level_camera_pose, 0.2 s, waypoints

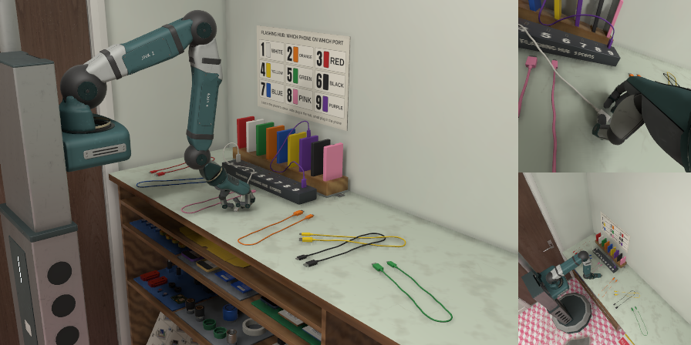R -75 729 1828, -3 96 29, 100 2 5, 8, tips 17 30 106, 18 64 108, 6 43 74. Base. Camera 732, 0 32 95, 100 1 0
R481682707497596529600502505008t500500500i500500500m500500500 B500500500

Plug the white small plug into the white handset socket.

R481685707498596529600501504008t501500500
